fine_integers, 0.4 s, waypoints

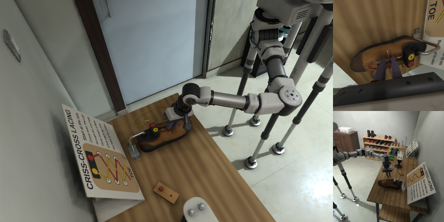R 780 147 915, 32 -18 -93, 95 7 31, 16. Camera 981 686 1734, -20 -59 -78, -92 39 -6
78010,14735,91494,19276,20013,1348,1580

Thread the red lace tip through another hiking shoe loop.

77995,16362,90948,18880,19916,948,1772
